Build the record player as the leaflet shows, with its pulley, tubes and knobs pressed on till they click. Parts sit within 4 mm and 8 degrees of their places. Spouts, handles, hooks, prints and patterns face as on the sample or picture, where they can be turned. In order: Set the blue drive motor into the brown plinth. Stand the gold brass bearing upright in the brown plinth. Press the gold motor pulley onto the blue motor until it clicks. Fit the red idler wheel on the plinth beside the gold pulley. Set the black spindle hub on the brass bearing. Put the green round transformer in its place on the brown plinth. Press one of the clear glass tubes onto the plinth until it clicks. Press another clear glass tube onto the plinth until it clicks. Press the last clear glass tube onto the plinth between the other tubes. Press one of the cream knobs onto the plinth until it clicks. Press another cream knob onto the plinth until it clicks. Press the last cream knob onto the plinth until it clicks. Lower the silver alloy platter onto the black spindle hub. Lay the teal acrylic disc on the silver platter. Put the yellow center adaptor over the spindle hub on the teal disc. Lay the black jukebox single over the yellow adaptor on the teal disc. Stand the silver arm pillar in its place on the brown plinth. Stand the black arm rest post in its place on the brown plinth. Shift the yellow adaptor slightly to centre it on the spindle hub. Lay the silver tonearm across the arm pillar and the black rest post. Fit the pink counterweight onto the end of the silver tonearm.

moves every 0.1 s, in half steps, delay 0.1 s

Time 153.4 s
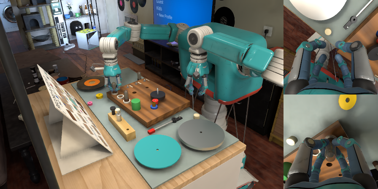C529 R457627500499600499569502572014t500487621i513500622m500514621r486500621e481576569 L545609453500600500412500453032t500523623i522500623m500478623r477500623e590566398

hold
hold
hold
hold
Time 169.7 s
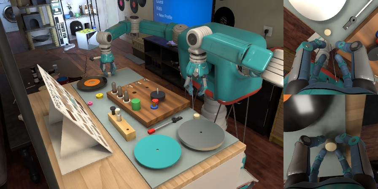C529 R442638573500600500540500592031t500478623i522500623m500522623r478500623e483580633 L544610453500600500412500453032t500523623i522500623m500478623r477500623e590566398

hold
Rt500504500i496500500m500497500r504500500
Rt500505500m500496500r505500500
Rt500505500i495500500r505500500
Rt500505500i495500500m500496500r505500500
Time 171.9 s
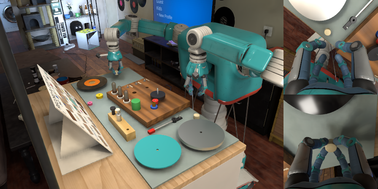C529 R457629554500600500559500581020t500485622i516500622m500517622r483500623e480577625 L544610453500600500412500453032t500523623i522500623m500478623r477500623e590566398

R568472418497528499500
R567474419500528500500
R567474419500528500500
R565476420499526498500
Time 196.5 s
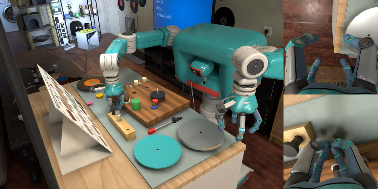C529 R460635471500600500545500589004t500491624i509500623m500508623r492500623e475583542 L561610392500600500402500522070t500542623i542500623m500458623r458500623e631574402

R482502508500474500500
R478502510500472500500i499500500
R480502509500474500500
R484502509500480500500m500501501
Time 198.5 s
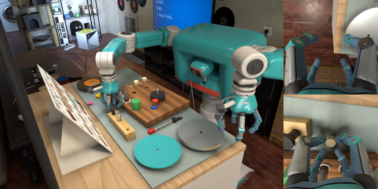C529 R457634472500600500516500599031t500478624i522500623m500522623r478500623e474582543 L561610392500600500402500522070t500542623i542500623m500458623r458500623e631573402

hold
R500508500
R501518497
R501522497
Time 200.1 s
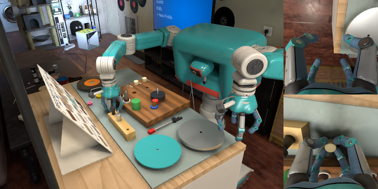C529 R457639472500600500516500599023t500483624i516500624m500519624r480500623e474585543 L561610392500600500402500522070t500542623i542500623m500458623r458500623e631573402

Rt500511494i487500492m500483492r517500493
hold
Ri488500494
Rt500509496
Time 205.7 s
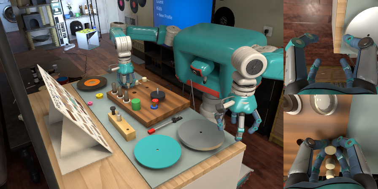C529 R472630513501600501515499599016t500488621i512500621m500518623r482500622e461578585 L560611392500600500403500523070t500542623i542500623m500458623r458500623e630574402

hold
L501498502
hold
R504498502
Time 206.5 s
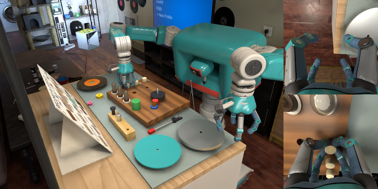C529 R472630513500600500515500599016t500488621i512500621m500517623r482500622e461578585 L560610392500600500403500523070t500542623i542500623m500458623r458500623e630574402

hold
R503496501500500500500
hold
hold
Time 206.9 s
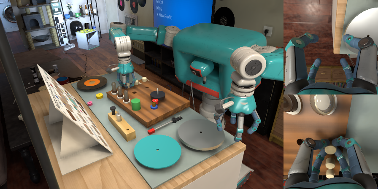C529 R472630513501600501515499599016t500488621i512500621m500517623r482500622e461578585 L560610392500600500403500523070t500542623i542500623m500458623r458500623e630574402

hold
R501496502500500500500
hold
hold
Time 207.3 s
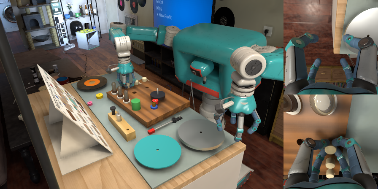C529 R472630513501600501515499599016t500488621i512500621m500517623r482500622e461578585 L560610392500600500403500523070t500542623i542500623m500458623r458500623e630574402

hold
Rt500518488i475500482m500470480r530500481
Rt500506497i492500496m500490496r510500496
Rt500499500i501500500m500501500r499500500
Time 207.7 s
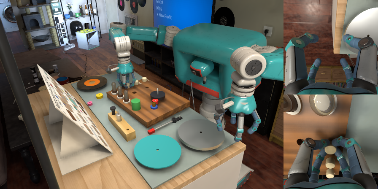C529 R472630513501600501515499599017t500488621i512500621m500518623r482500623e461578585 L560610392500600500403500523070t500542623i542500623m500458623r458500623e630574402

Rt500498500i502500500m500502500r498500500
Rt500498500i502500500m500502500r498500500
Rt500497500i503500500m500503500r497500500
hold
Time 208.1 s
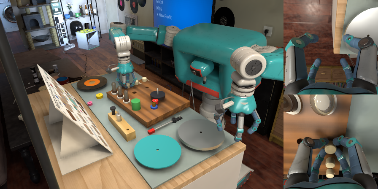C529 R472630513501600501515499599023t500484622i516500622m500521623r479500623e461578585 L560610392500600500403500523070t500542623i542500623m500458623r458500623e630574402

hold
Rt500497500i503500500r501500499
Rt500497501i504500501r501500500
R503494501t500497501i504500501 L499500503503500501500
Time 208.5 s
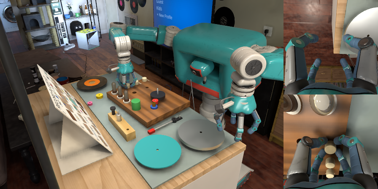C529 R472630513501600501515499599029t500481622i519500622m500523623r477500623e461578585 L560610392500600500403500523070t500542623i542500623m500458623r458500623e630574402

R503480501498500501500t500498501 L496506509511500507500
R506460499t500498500 L490518519520500514500
R517438486 L481536536525500516500
R528426468498500501500t500495500i505500501m500504500r495500500 L472550548525500516500
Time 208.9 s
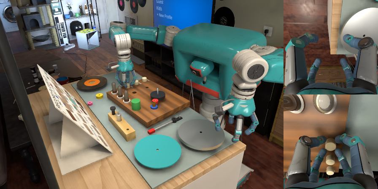C529 R473624512500600500515500599031t500478623i522500623m500523623r478500623e461575583 L558614395493599510403491522070t500542623i542500623m500458623r458500623e632576402

R546438447494502497500t500489500i511500500m500510499r489500500 L472552548524500514500
R559460430490502494500i510500500m500509500r490500500 L479546540524500514500
R565478420488502491500 L488534523525500516500
R566490417488502491500m500503500 L496520509522500515500
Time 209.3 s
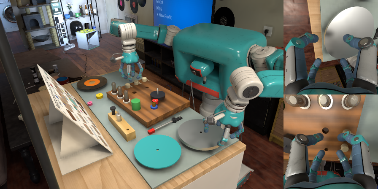C529 R483613499503600495516505599049t500468623i531500623m500531623r469500623e464571570 L552625405483594528405477519070t500542623i542500623m500458623r458500623e634582401

R566492417486502492500 L499506503512498509500
R567492419486502492500 L501500502
R567494419486502492500
R567494416486502492500
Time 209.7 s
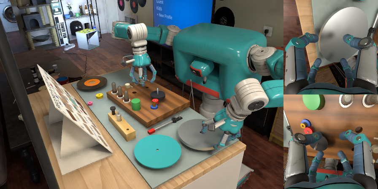C529 R496612483509599487518512598052t500467623i532500623m500532623r467500623e468572558 L552627406477591536406470516070t500542623i542500623m500458623r458500623e635583401

R567494416486502492500
R567494419486502492500
R567492419486502492500
R567494419486502492500
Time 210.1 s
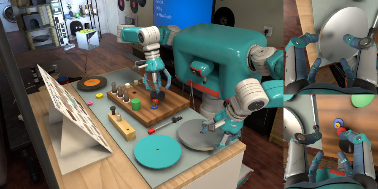C529 R512612462515596476521521596052t500467623i533500623m500533623r467500623e479573540 L552627406477591535406470516070t500542623i542500623m500458623r458500623e635583401

R566496417486502492500
R565502420486502492500
R562524426488502491500
R551546436488502491500
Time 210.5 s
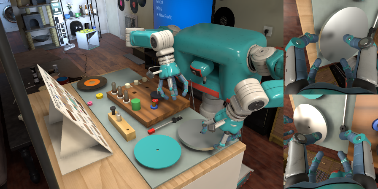C529 R525612446520592467524528593052t500467623i533500623m500533623r467500623e488574530 L552627406477591535406470516070t500542623i542500623m500458623r458500623e635583401

R530560460486502492500
R513562483484502493500
R502546496486500492500
R500526500488500491500
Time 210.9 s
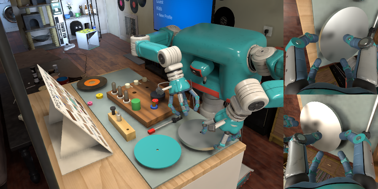C529 R533624436526587459527535590052t500467623i533500623m500533623r467500623e491583525 L552627406477591535406470516070t500542623i542500623m500458623r458500623e635583401

R501510502493500495500
hold
hold
R503506501 L500506504
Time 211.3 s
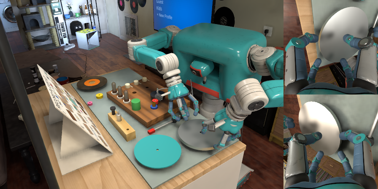C529 R533628436529584454528539588052t500467623i533500623m500533623r467500623e488587527 L552627406477591535406470516070t500542623i542500623m500458623r458500623e635583401

R504518500 L499518507
R508526498 L499526507
R507528496 L498530505
R504526495 L497524506
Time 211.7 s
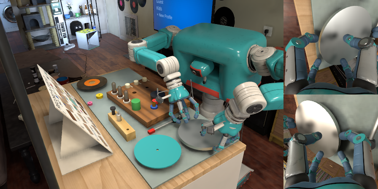C529 R533631436529584454528539588052t500467623i533500623m500533623r467500623e489589527 L552630407477591535406470516070t500542623i542500623m500458623r458500623e635584401

R503518494 L496516509500502500500
R507506489 L493506513
R513500486 L493500516
R513496486 L493498516
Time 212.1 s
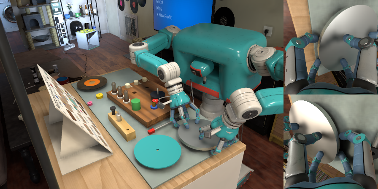C529 R535636433529584454528539588053t500467623i533500623m500533623r467500623e492592525 L550635409478591536406470517071t500542623i542500623m500458623r458500623e634586400

R510494490 L493496516r499500500
R506494494
R505494497
Ri496500499m500496499 Li496500500m500504499
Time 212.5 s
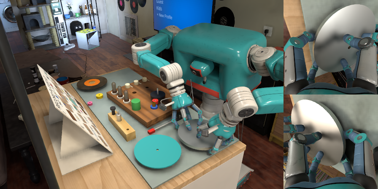C529 R536636432529584454528538588056t500467623i536500623m500536623r467500623e493592524 L549635410478591536406470517074t500542623i545500623m500455624r458500623e633586400

Rm500495499 Li495500500
R503492498i495500499 L498494505m500505499
R503484498i494500499m500494499 L498484505i494500500
R503470501 L497472506i493500500m500506499
R499450510i494500499m500493499 L494450515
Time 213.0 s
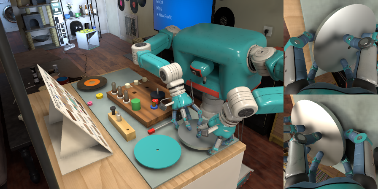C529 R536635431529584454528538588056t500467623i535500623m500536623r467500623e493592524 L549634410478591536406470517074t500542623i545500623m500455623r457500623e633586400

R493436520 L489436525i493500500m500507499
R482432538i494500500m500492499r501500501 L476434543r501500500
R473440554t500503499i494500499m500494499r504500499 L467442560m500507500e465480499
R466452565t500507499i490500498m500489498r510500498 L461452573i493500500m500508500
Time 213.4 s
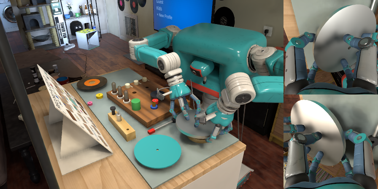C529 R533625436529584454528539588055t500467623i534500623m500535623r467500623e489586527 L547624415478591536406470517074t500542623i544500623m500455623r457500623e630583400

R462462572t500500501i498500500m500496500r501500500 L459462578
R462468575t500498501i498500500 L457468579m500509499
R462472575500502500500t500497500m500495499r498500500 L456472580i492500499
R462474575i496500499 L457472582m500510499r502500500
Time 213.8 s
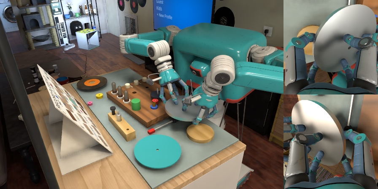C529 R524617451529584454528539588054t500468623i535500624m500536624r468500623e476582540 L538617430478591536406470517074t500542623i544500624m500456623r457500623e620581400

R462472575m500493499 L457472582
R460472575m500493499 L457472582
R462472575i495500499m500492499r499500501 L457474582m500510499
R462472575m500492498e473486578 L456474580e429480522
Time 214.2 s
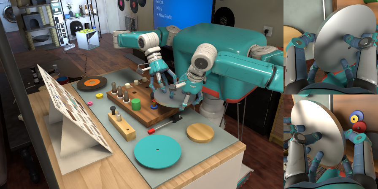C529 R514613469529584453529539588056t500467623i535500623m500536624r467500623e466581560 L528612448478591535406471517073t500543623i543500623m500456623r457500623e603579403

R462474575m500491498r500500501 L456474580i492500499m500511499e431478525
R463480574i495500499 L458480581r503500500
R465490568i494500499m500491498r501500500 L462492575
R474504551m500490498 L469506559i492500498
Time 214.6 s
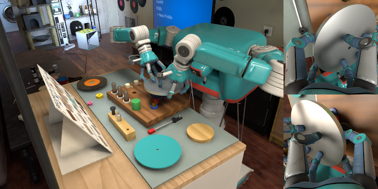C529 R505609485529583453529539588055t500467623i534500623m500535623r466500624e461580577 L518609464478591535406470517073t500543623i543500623m500456623r457500623e589576408

R485518534 L480518541
R495518516m500489498r502500500 L489520522m500512498
R500512504 L497514511t500499500
R504502500i493500498 L500504504
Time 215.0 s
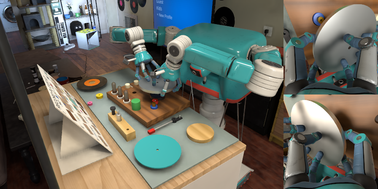C529 R501613491530583453529539588055t500467623i534500623m500535623r466500623e460583583 L515613470478591536406470517073t500543623i542500623m500457623r457500623e585577410

Rm500488497 L500498504
Rt500501500
Rm500488497r503500499 Li493500499r504500500
R503494498 L500494504500500500500
R505496497502500499500m500487497 L501498502501500497500m500512498
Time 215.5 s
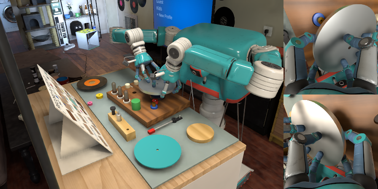C529 R501614491530583453529538588055t500467623i533500623m500535623r466500623e460583583 L515614470478591536406470517073t500543623i542500623m500457623r457500623e585578410

R506500494502500496500 L501500502500500496500t500498500
R504502495r504500500 L501502502
R503504498i493500499m500487497 L500504504i492500499m500513498
R504504500 L500506504i492500500
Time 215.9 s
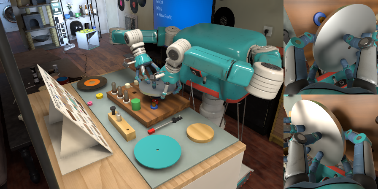C529 R501616491531583454530537588054t500466623i533500623m500534623r466500623e460585583 L515615470479591537406472517072t500543623i543500623m500457623r457500623e585579409

R504504500 L500504504
R503502498t500502500m500486497 L500504504
R503500498r505500499 L500502504
R503498498
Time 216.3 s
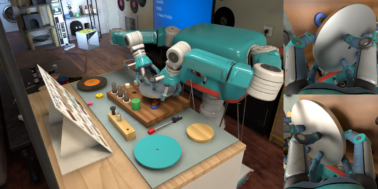C529 R501618491531583454530537588054t500467623i533500623m500534623r466500623e460586583 L515617470479591537406471517072t500542623i543500623m500457623r457500623e585580409

Rt500502500
Lr504500500
Ri493500499
R504494500m500485496 L500496504m500514498
R504500500r505500499 L500500504
R504506500r505500499 L500506504r505500501
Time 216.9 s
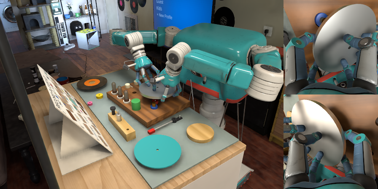C529 R501619491531583454530537588054t500467623i533500623m500534623r467500623e460586583 L515618470479591537406471517072t500542623i543500623m500457623r457500623e585581409

R504510500 L498510505
R503512498 L500512504
R504510500r506500500 L500512504r505500500
R503510501t500498500i497500499m500489497r501500500 L502510503t500503501i496500499m500510499r501500500
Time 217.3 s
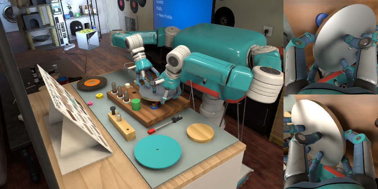C529 R501622491531583454530537588054t500467623i533500623m500534623r467500623e460588583 L515621470479590537406472517071t500542623i543500623m500457623r457500624e585582409

R499506507t500492500i504500499m500495498r495500500 L504508500t500510500i502500499m500504500r494500500
R495502512t500490499i505500499m500497498r493500499 L506504494t500512500i504500500m500502500r492500500
R493498516t500493500i507500500m500499499r493500500 L507498489t500508500i505500500m500500501r492500500
R491496517t500498500i506500500m500502500r495500500 L507496489t500502500i505500500m500498500r494500500
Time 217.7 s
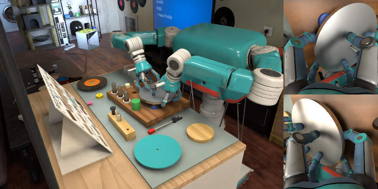C529 R501624492531583454530538588058t500460623i536500623m500532622r463500623e460589585 L515624469479590537406471517079t500550623i545500623m500458623r453500624e586584408

R495496512m500507500 L505496493t500499500i505500500m500494500r497500500
Rm500509501 Lm500492500r499500500
R501498502m500508501 Lm500493500
hold
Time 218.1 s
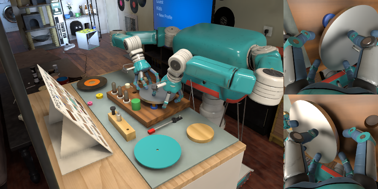C529 R499624494531583454530537588065t500458623i541500623m500537622r459500623e460589587 L516624467479591536406472517085t500552623i550500623m500453624r448500624e587583408

Li501500500
hold
R501490502 L502490499
R501476502 L502476495
R495456503 L496472472497500499500
